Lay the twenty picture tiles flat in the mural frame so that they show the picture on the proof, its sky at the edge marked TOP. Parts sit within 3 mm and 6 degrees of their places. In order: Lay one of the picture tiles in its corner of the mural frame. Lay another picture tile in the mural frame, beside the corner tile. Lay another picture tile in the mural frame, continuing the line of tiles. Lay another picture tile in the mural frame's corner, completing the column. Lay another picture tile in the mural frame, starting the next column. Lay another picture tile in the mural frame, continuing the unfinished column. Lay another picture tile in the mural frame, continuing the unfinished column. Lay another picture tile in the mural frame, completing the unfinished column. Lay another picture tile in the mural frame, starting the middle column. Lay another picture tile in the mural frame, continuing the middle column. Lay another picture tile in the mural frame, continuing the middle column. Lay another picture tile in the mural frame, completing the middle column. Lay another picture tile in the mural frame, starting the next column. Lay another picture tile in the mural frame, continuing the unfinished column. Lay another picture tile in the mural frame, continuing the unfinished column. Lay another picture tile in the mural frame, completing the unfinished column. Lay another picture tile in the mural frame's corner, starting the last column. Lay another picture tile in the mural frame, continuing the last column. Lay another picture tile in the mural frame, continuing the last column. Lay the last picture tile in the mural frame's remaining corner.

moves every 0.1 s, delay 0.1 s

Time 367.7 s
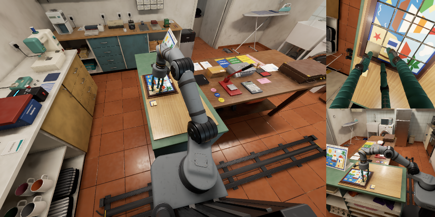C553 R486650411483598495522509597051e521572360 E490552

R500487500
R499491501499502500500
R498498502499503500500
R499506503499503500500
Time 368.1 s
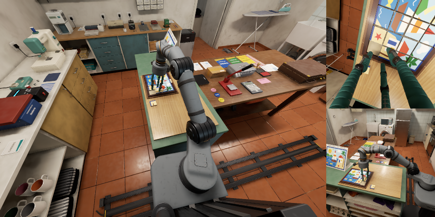C553 R485646411483598495524509597051e521571360 E490552

R500507502
R500504501
hold
hold
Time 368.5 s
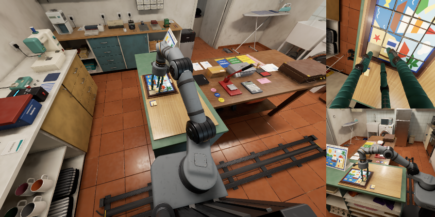C553 R485648412483598495526510596051e521572361 E490552

hold
R499496494499503499519
R498492486498505497500
R497493474497509494500
R495497463495514492500
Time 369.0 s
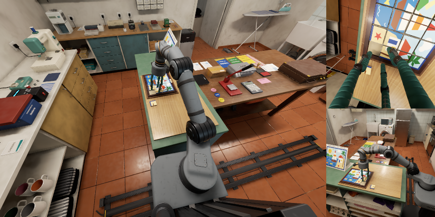C553 R485646408485599494531511594063e519568357 E490552

R494501455494517490500
R494503452493518489500
R494505455494517489500
R495507461495515490500e490496487
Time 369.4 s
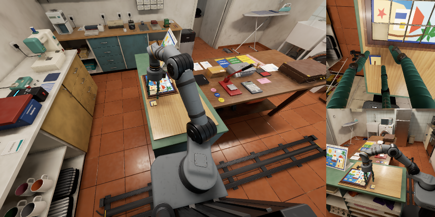C553 R482646389497599488556511582070e515561347 E490552

R496509472496510493500
R498510483497506496500
R499507492498503498500
hold
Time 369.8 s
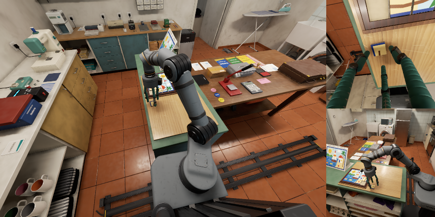C553 R481650378505599484568509573070e513562345 E490552

hold
hold
R500506500500500500500
R499511500
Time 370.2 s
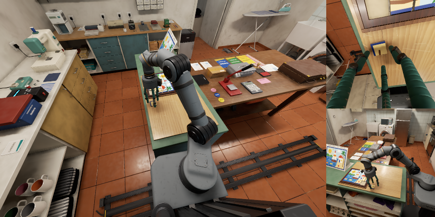C553 R481651378505598483568509573070e513562345 E490552

R500510499
R500507500500500500481
hold
hold
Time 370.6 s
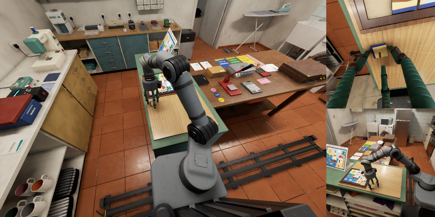C553 R481654377505598483568509573065e512563346 E490552

hold
hold
hold
R500499500
R500493500
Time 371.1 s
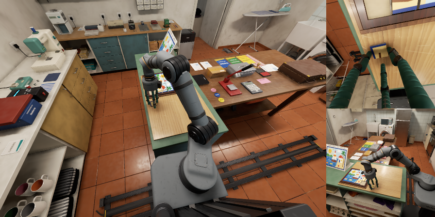C553 R481654378505598483568509573056e513563346 E490552

R500486500
R500486503501496500500
R501490507501490501500
R501493514501480501500
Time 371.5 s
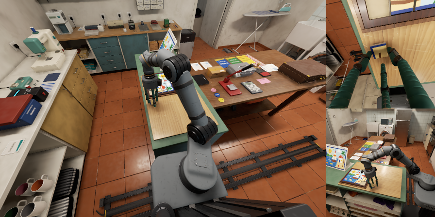C553 R481650378505599484565509576056e513561345 E490552

R502494521502471501500
R501495525502465501500
R501496527502462501500
R500497529502461500500
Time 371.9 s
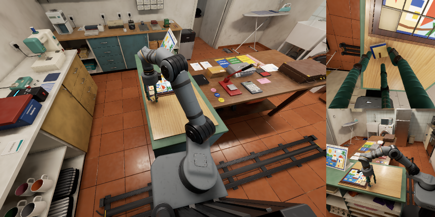C553 R482647388509599489525508597056e509564349 E490552

R499497530501461500500
R498498531501460499500
R498499531501461498500
R497500527500465497500
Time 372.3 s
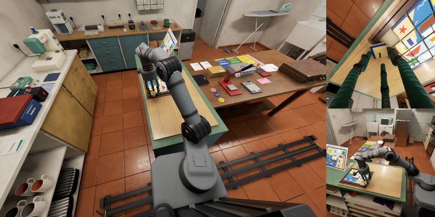C553 R481646401513599497466507594056e504570354 E490552

R497501524500470497500
R498504517500478498500
R499505511500486499500
hold
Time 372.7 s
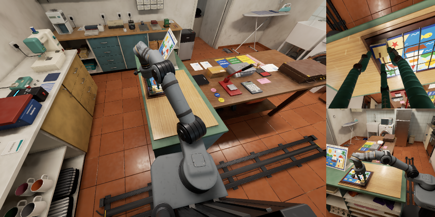C553 R480647409517599503433509574056e500575357 E490552

R500501501501498500500
hold
R500500500
hold
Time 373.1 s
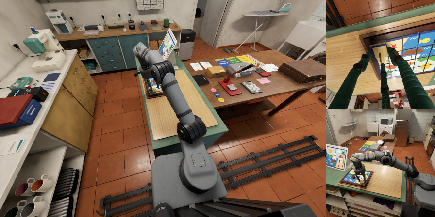C553 R480648410517598504430509571056e500574357 E490552

R499503499
R499506498
R500507499
R500507500500500500510
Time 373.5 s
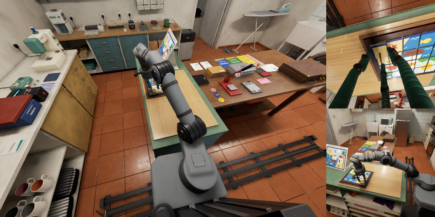C553 R480650410517599504430509571056e500575357 E490552

R500505500500500500508
hold
hold
R500499500500500500505
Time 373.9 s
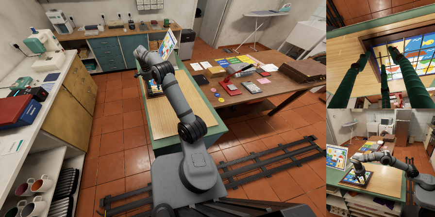C553 R480651410517598504430509571065e500575357 E490552

R500494500
R501488500
R503484498
R506481495500500501540
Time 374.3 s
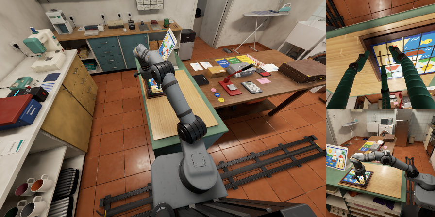C553 R480648410517598504431509571070e500573357 E490552

R511469491499500503540
R516456488499500504540
R518452487499500504540
R517456487498500504539
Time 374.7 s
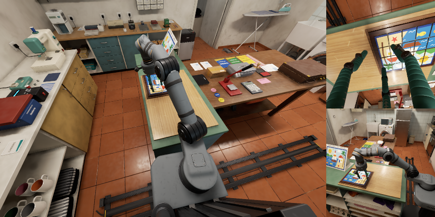C553 R485632406512599504430506571093e507564351 E490552

R513469491
R508482494499501501500
R503492497499501500500
hold
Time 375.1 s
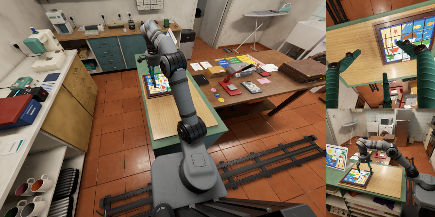C553 R490620403508600503430504571127e510560349 E490552

hold
hold
hold
hold
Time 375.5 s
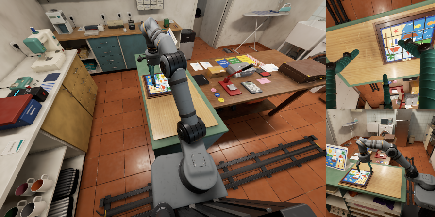C553 R490620403509600502430504571128e510561350 E490552

hold
hold
hold
hold
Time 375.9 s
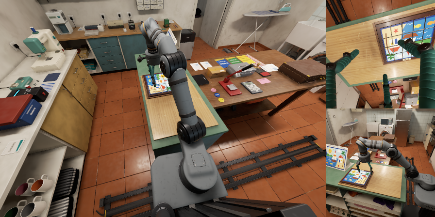C553 R490620403509600502430504571128e510561350 E490552

hold
hold
hold
hold
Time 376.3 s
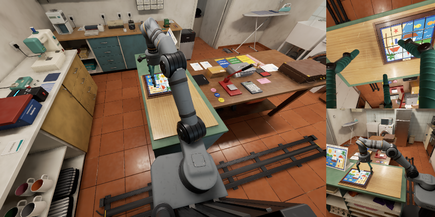C553 R490620403509600502430504571128e510561350 E490552

done
